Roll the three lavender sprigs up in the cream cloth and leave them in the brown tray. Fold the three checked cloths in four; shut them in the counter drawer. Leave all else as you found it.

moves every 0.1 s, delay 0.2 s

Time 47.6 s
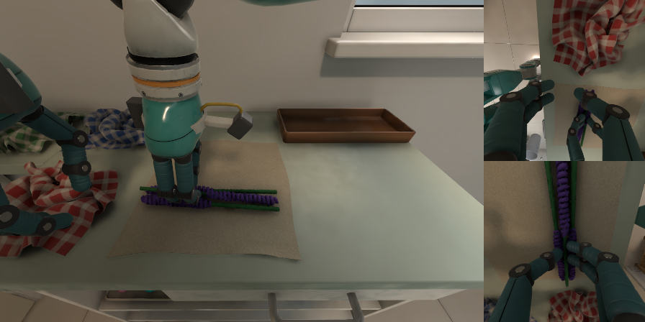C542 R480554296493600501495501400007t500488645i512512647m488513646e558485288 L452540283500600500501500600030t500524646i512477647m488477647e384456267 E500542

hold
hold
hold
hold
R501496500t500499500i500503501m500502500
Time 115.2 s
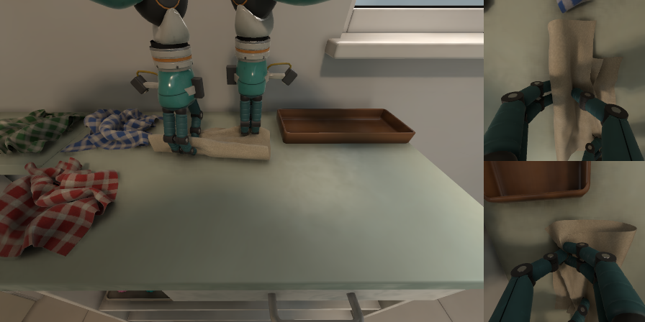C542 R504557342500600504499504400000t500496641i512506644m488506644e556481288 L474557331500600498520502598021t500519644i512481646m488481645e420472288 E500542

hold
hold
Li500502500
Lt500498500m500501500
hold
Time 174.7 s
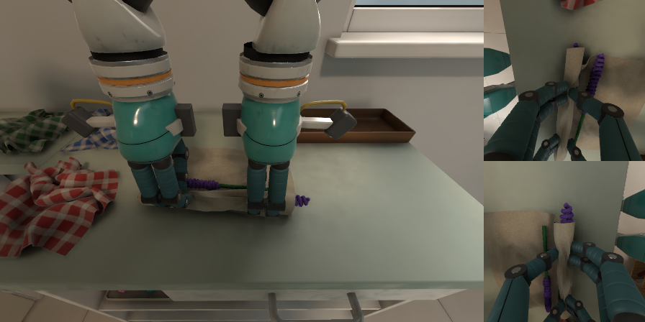C542 R507553291500600494498494400014t500483645i512516646m488513646e581481286 L478552293500600494501506600000t500514644i512499645m488498646e412460286 E500542

R500495510489500500500 L500495510489500500500
R500496511489499500500 L500496511489500501500m500502500
R500498512489500500500 L500498511489500501500t500498500
R501500512489500500500 L501499511489500500500
R501501512489500500500 L500501513489500500500i500502499
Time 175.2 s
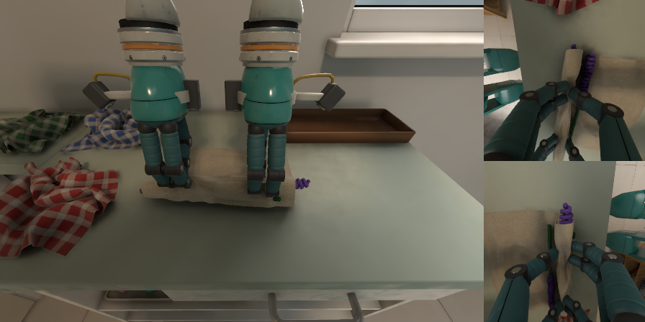C542 R507550295500597475499475403014t500484645i512516646m488513646e577481287 L478549298499597475501525597000t500514644i512500646m488499646e415462287 E500542

R500502513490500500500 L500502514490500500500m500502499
R500503514491500500500 L501502514491500500500t500498499i500503499
R500503513492500500500 L500503513492500500500
R500503512493500500500 L500504512493500500500
R500504510494500500500 L500504511494500500500
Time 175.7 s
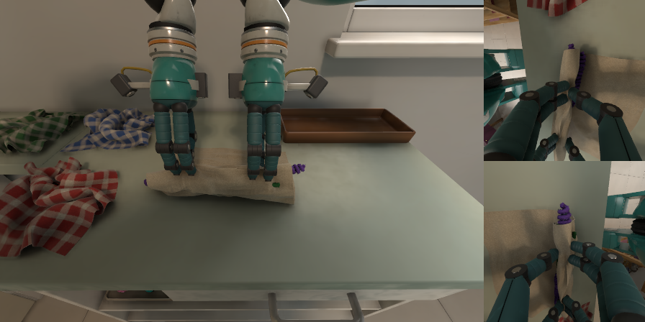C542 R507550302499590456499456410013t500484645i512516646m488513646e569484287 L478549305500590456501544590000t500514645i512500646m488499646e423469289 E500542

R500505509495500500500 L500505509495500500500
R500506508496500500500t500503499m500499500 L500506508496500501500
R500506507497500500500i500498500 L500506507496500501500
R501506506497500500500 L500506506497500500500
R501506504497500499500i500499500 L500506504497500500500
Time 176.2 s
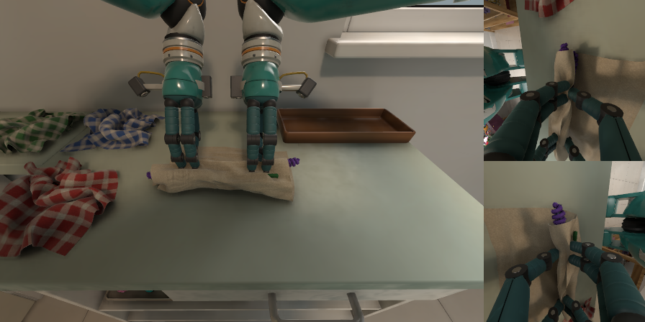C542 R507552307499584446499446416012t500485645i512515646m488513646e560486287 L478551310499584446501554584000t500514644i512500646m488500646e432475290 E500542

R500506501497500499500t500501500i500499500m500499500 L500506501
R499505500498500500500 L500506499498500500500
R500505498498500500500i500499500 L500505499498500500500
R500503498498500500500t500501500i500499500 L500503499498501500500
R500502497497500500500m500499500 L500503497497501500500
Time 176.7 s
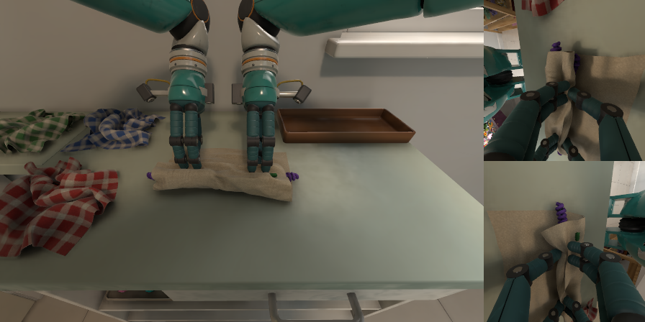C542 R507555309499581442499442419008t500487645i512513646m488512646e553488287 L478554311499581441501559581000t500514644i512500646m488499646e437479290 E500542

R500501497496500500500i500499500 L500503496496500500500
R500501496496500500500t500501500 L500503494496500500500
R500501494496500500500 L501503493496500500500
R500501493495500500500i500499500m500499500 L500503493495500500500
R500501493495500500500t500501500 L500503492495500500500
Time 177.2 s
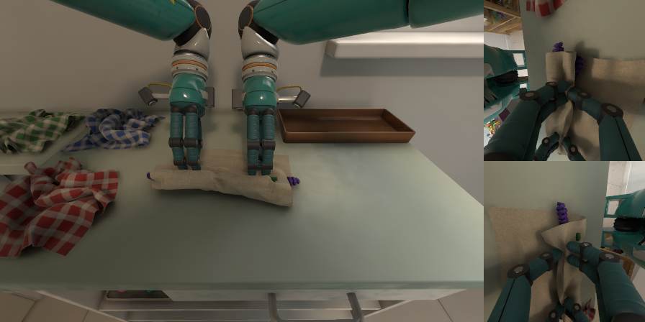C542 R507556307499577437499437423006t500488645i512512646m488511646e550489286 L478554310499577436501564577000t500514644i512500646m488500646e440481289 E500542

R500501493496500500500 L500503492495500500500
R500500494496500500500i500499500m500499500 L500503493496500500500
R500500495496500500500t500501500 L500503493497500500500
R499500496497500500500 L500503494497500500500
R500500498498500500500i500499500m500499500
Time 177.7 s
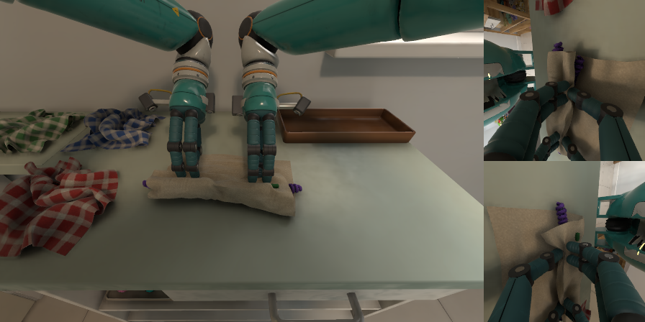C542 R507556303499572430499430428004t500489645i512511646m488510646e548491285 L478554306499571430501570571000t500514644i512500646m488500646e442484289 E500542

R500500499t500501500
Ri500499500m500499500 L500502499
Ri500499500m500499500
Rt500501500
Ri500499500m500499500
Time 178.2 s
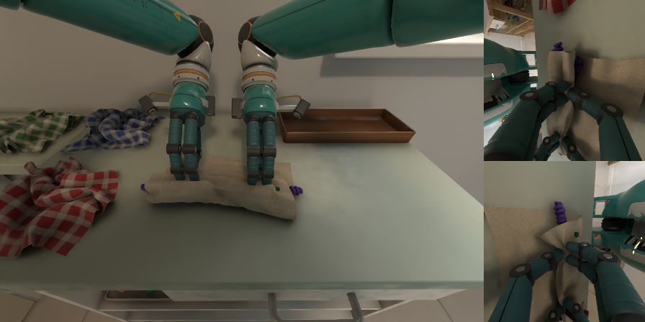C542 R507556302499569428499428431002t500490645i512510646m488509646e547492284 L478554305499569428501572569000t500514644i512499646m488500646e443485288 E500542

Rt500502499i500498499m500498499 Lt500497499m500503499
R500498501502500500500t500505498i500495499m500496499 L499500499502500500500t500494498i500506498m500505498
R500496500504500500500t500505498m500495499e517494504 L499497499504500500500
R500493499506500500500i500496499m500496499e524491505 L500494499506500500500
R500491498508500500500t500504499i500497499m500496499 L500491499508500500500t500494498m500505498
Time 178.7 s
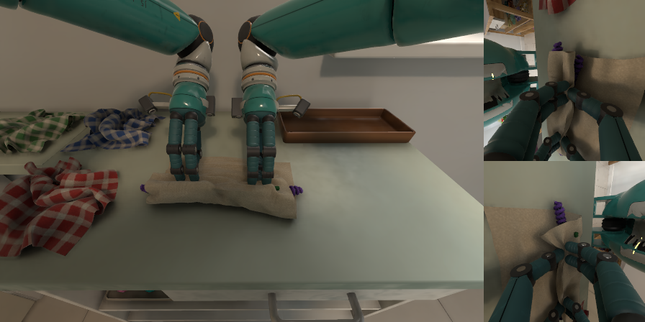C542 R507556302499570429499429430000t500492644i512508645m488507645e548492285 L478554305499570429501571570000t500513644i512499646m488500646e442484289 E500542

R500491498509500500500t500505498i500497498 L500491499509500500500
R500491498509500500500 L500491499509499499500
R500492497509500500500i500496499m500495499 L500492498509499499500e482481500
R500493495509500500500m500495498 L499493497509500500500
R500493492508500501500 L499494494509500500500
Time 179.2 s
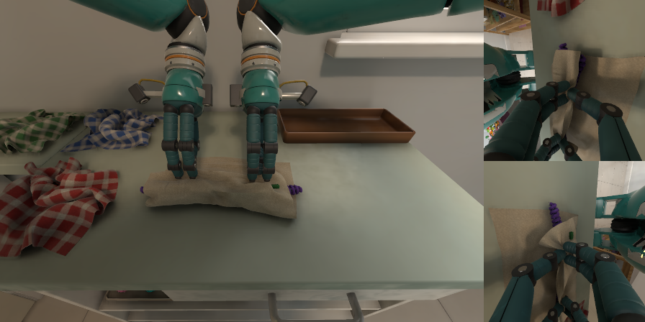C542 R507551301500580440499440420000t500494644i512506645m488506646e561487287 L478550304499580440501560580000t500513644i512500646m488500646e431476290 E500542

R500494490508501501500 L500494491509500499500
R500494490509501500500t500506498 L500494489509500500500
R500495489509500500500 L500494488509500500500
R500497488509500500500 L500496488509500500500
R500498488509500499500i500496498m500495498 L499498489508500500500
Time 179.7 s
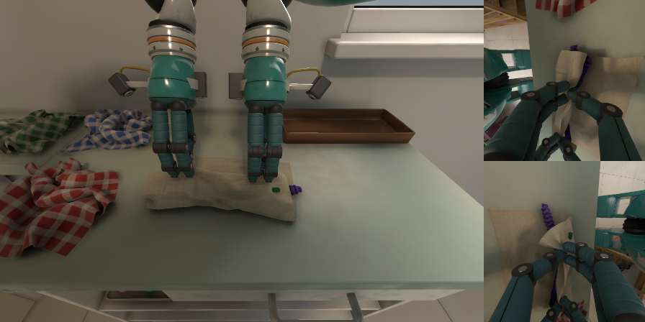C542 R507548297499589455499455411000t500493644i512506646m488506646e572483287 L478547301499589455501545589000t500513644i512500646m488500646e421467289 E500542

R500499489509500499500 L499500489508500500500
R500500489508500500500 L499501489509500500500
R499503489508500500500 L500502489509500500500
R500504489509500500500e506495500 L500503490508500500500
R500505489508500500500 L500505490508500500500
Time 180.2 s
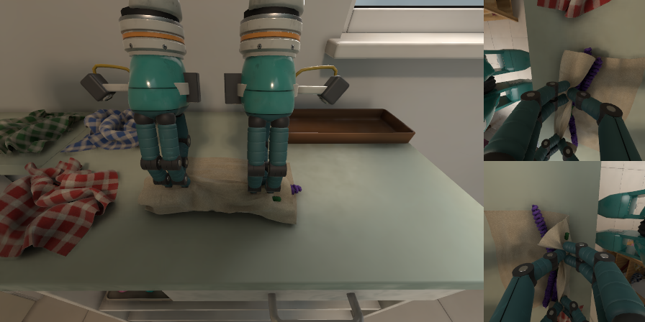C542 R507547291500596471498471404000t500494644i512506646m488506646e578481286 L478546295499596471501529596000t500513644i512500646m488500646e415461287 E500542

R500505489508500500500 L500505490508500499500
R500506490508500500500 L500506490507500499500
R500506490507500500500 L499506490507500500500
R500508491506500500500 L500507492506500500500
R500508492506500500500 L500508493506500500500
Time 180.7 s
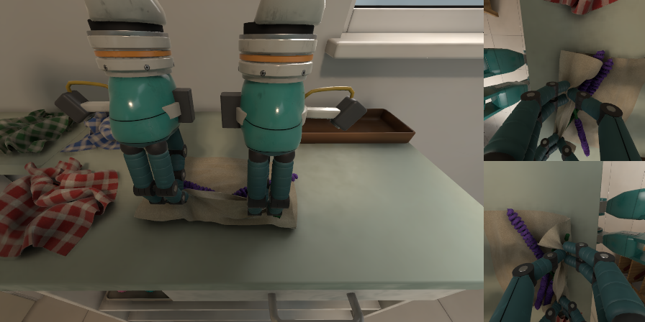C542 R507550286500599486498486401000t500494644i512506646m488506646e581480286 L478549290500599486501514599000t500513644i512500646m488500646e412458286 E500542

R500510492505500500500 L500510493505500500500e503500501
R499511492505500500500 L500510493505500500500
R499510494504500500500 L500510494504500500500
R500508495503500500500 L500509495503500500500
R500504497 L500505497502500500500
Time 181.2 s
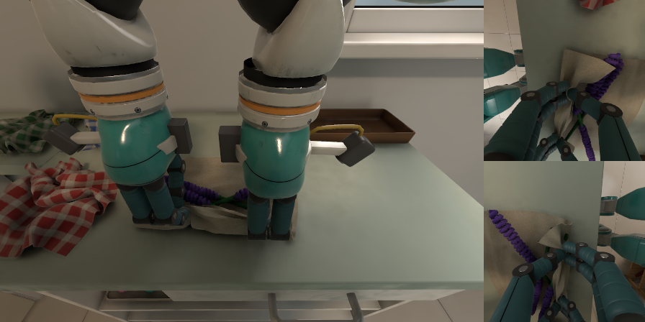C542 R507555281500600497498497400000t500494644i512506646m488506646e581482285 L478553286500600497501503600000t500513644i512500646m488500646e413458286 E500542

hold
hold
hold
hold
R500500500
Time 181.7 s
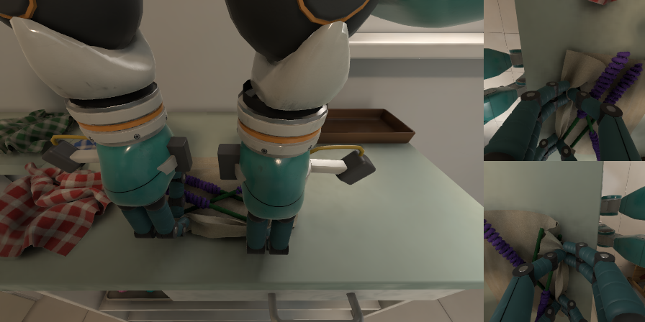C542 R507557280500600500498500400000t500494644i512506646m488506646e580484285 L478556285500600500501500600000t500513644i512500646m488500646e413460286 E500542

hold
R500501500t500504498i500497499m500496498 L500501501i500503498m500503498
R500502499t500501500i500499500m500498500 Lt500495499i500498499m500498499
R500503499t500490501i500509501m500509501 L500502501t500504501i500485501m500485501
R500502499t500486501i500513501m500513501 L500503501t500508501i500481501m500481501
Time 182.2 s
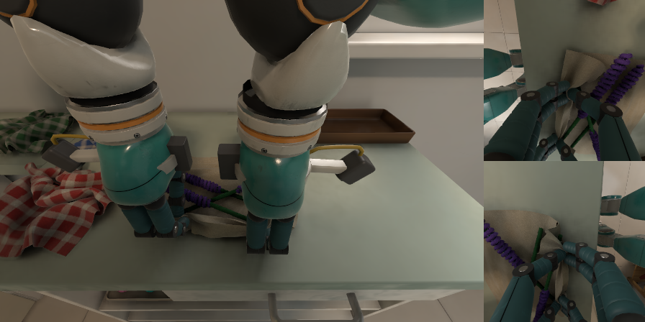C542 R507557280500600500498500400000t500494644i512506646m488506646e580484285 L478556285500600500501500600000t500513644i512500646m488500646e413460286 E500542

R500502499t500485501i500513501m500513501 Lt500510502i500482501m500482501
Rt500490500i500508500m500508500 Lt500506501i500490500m500490500
Rt500497500i500503500m500503500 L500500500t500502500m500496500
hold
hold
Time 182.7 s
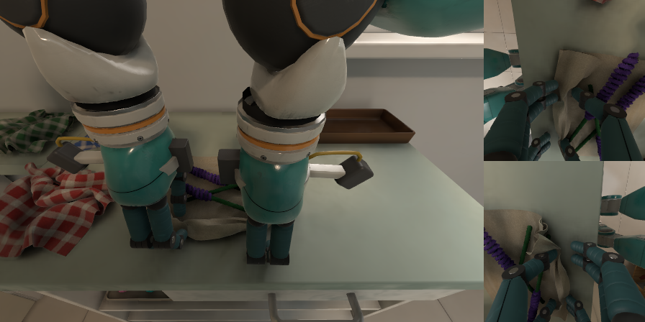C542 R507558280500600500498500400022t500479645i512518647m488518647e580484285 L478557286500600500501500600022t500520646i512481647m488482647e414461286 E500542

Rt500501500
hold
Ri500501500
R500496500 L500496500
R501492500t500499500m500501500 L499492500t500501500i500499500m500499500
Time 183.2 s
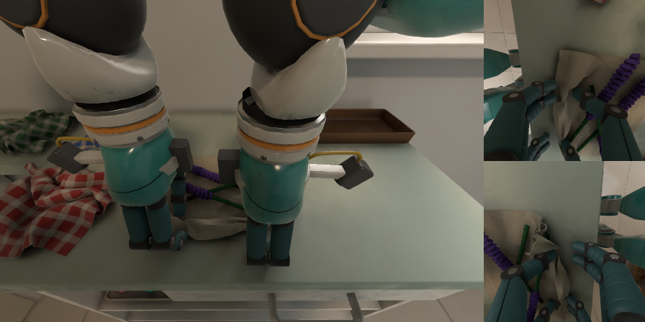C542 R507558280500600500498500400022t500480645i512519647m488519647e580484285 L478557286500600500501500600022t500520645i512481646m488481646e414461286 E500542

R501488501501500500500 L499488500
R500486501t500498500i500501500m500502500 L499486500t500502500m500498500
R500485501 L499485500i500499500
R501486501i500502500m500502500 L499486501i500499500
R502488504500498500500 L498489502500501500500t500501500m500499500
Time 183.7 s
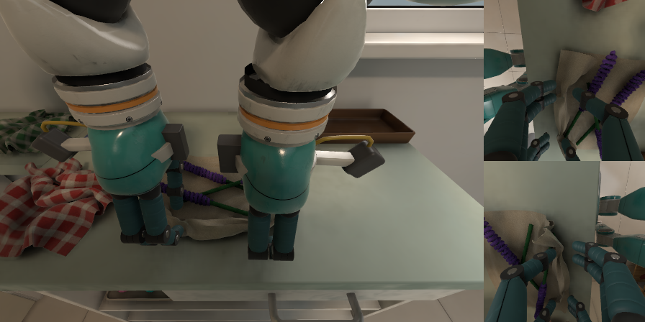C542 R507553280500600501498501400024t500479645i512520647m488520647e581482285 L477552286500600500501500600024t500521645i512480647m488480647e412457286 E500542

R503489507500497500500t500499500 L497490504500502500500t500501500i500498500m500499500
R503490510499495500500i500501500 L495490507500505500500m500499500
R504490514500493500500t500498500i500501500m500501500 L493490510500507500500t500501500i500498500m500498500
R505490518500491500500i500501500 L492491513500508500500t500501500
R506490521500490499500i500502500m500502500 L491491515500509500500t500502500i500499500
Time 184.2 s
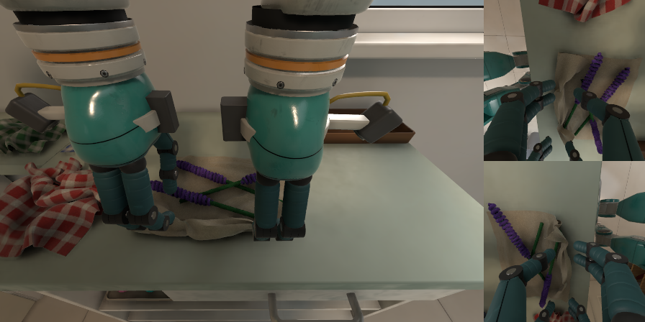C542 R508547283500600500503500400027t500477645i512522647m488522647e582477286 L476546287500600500505500600028t500523645i512478647m488478647e410453284 E500542

R506491522500489499500t500499500i500501500 L491492517500510500500i500499500e494491496
R506492522500489500500t500499500i500502500 L491492517500510500500i500499500m500499500
R506493522500489500500i500501500 L490493516500510500500t500501500i500499500
R505494520500489500500t500498500i500502500m500501500 L491494515500509500500t500501500i500498500m500498500
R504496517500491500500i500501500 L493496512500508500500t500501500
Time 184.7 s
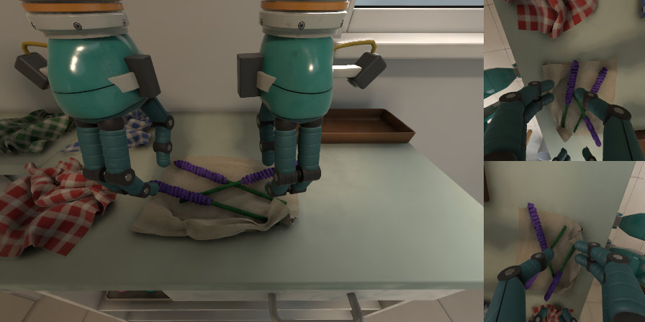C542 R511542294500600500522500402031t500475645i512524647m488524647e585472286 L471541295500600500522500597031t500525645i512477647m488477647e406449282 E500542

R504497513500493500500t500499500 L494497510500507500500i500499500
R503498508 L496499506
L499500502
hold
hold
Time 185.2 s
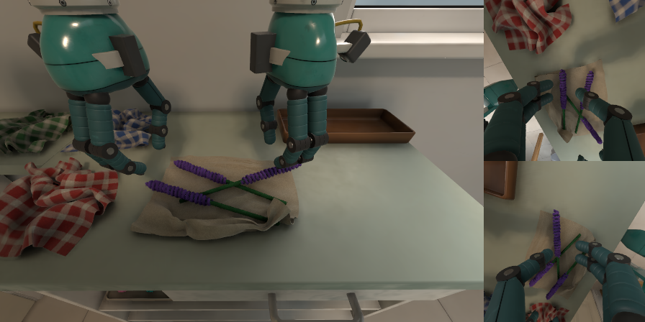C542 R513539302500600500536500407034t500474645i512525647m488524647e586470286 L467539301500600500535500594034t500526645i512475647m488475647e403448280 E500542

R499504501 L501504500
R499509502 L501509499500499500500m500501500
R499515503500501500500 L501514498500498500500
R499518504500502500500 L502516498500498500500
R498519505500502500500 L502518498500498500500
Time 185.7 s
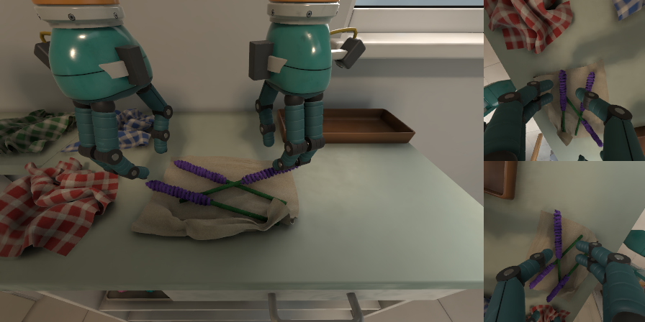C542 R513542303500600500536500407034t500474645i512525647m488524647e585471286 L468541301500600500534500594034t500526645i512475647m488475647e404449281 E500542

R498520505i500499500m500499500 L502519498500498500500t500499500i500501500m500501500
R498520504500502500500t500501500 L502518498500498500500
R499518504 L502517498500498500500
R499515503501501500500 L502514498500498500500
R500512503501501500500 L502511499
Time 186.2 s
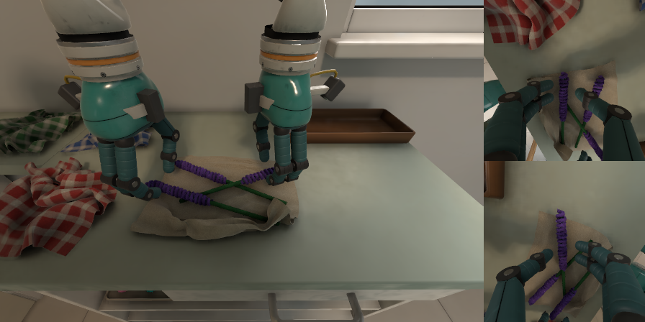C542 R512553305500600500532500405033t500474645i512524647m488524647e583477286 L469551300500600500531500595032t500525645i512476647m488476647e406455283 E500542

L501506500500499500500m500499500
Rm500501500
R499500500
hold
hold
hold
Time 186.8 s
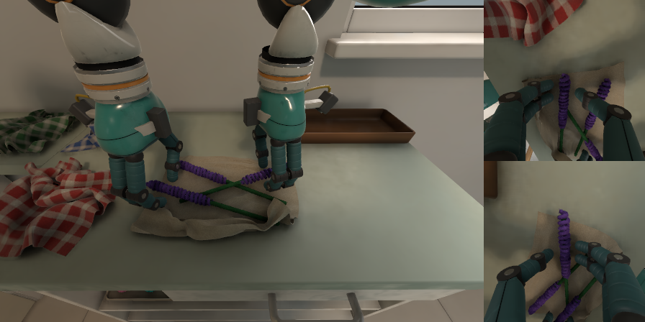C542 R512557306500600501531501405032t500475645i512524647m488524647e582480285 L469555300500600500529500596032t500525645i512476647m488476647e407459284 E500542

Rt500501500i500499500m500498500 Lt500499500i500501500m500501500
Rt500504499i500496499m500496499 Lt500496499i500504499m500504499
Rt500501500i500499500m500498500 Lt500499500i500501500m500501500
Rt500504499i500497499m500496499 Lt500496499i500503499m500503499
Rt500501500i500499500m500499500 Lt500499500i500501500m500502500
Rt500502500i500498500m500498500 Lt500498500i500502500
Rt500500501i500499501m500500501 Lt500497500i500503500m500502500
Rt500502500i500499500m500498500 Lt500499500i500500501m500500501
Rt500502501i500497500m500497500 Lt500497500i500502500m500502500
Rt500502499i500498499 Lt500501500i500500501m500500501
Rt500504499i500496499m500496499 Lt500497499i500503499m500503499
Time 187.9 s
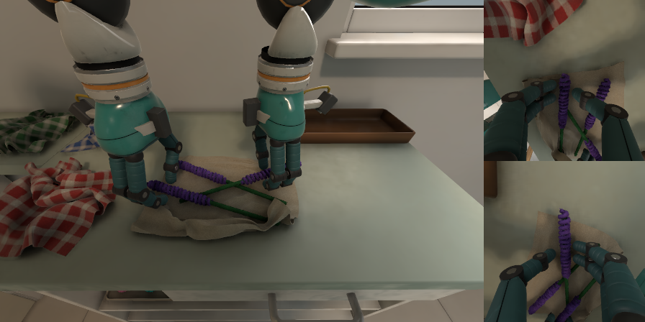C542 R512557306500600501531501405025t500478645i512521647m488521647e582480285 L469555300500600500529500596023t500520645i512480646m488480646e407459284 E500542

Rt500501500i500499500m500499500 Lt500499501i500502500m500503500
Rt500503499i500498500m500497499 Lt500498500i500502499m500502499
Rt500500501i500500501m500500501 Lt500497499i500503499m500503499
Rt500502500i500499500m500498500 Lt500499500i500501500m500501500
Rt500502499i500498499m500497499 Lt500497499i500503500m500503500
